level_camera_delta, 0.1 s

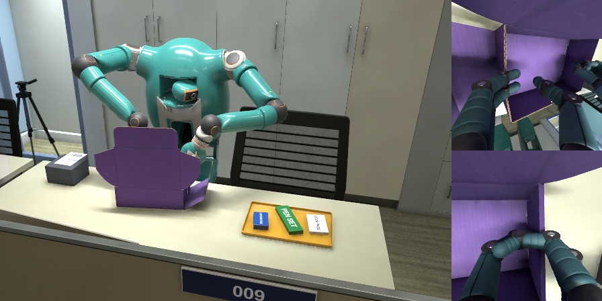R -351 710 1267, -19 93 -32, -98 -18 5, 0, tips 0 4 134, 12 -24 92, -12 23 143. L -157 677 1268, -49 87 -2, -87 -49 8, 20, tips 0 19 146, 12 -18 147, -12 -18 147. Base. Camera 762, 1 41 91, 100 -2 0

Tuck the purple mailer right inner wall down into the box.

R499521500500501483500t500516489i500507514m500469487 L499510501502500501506t500500500i500491502m500495501 B500500500
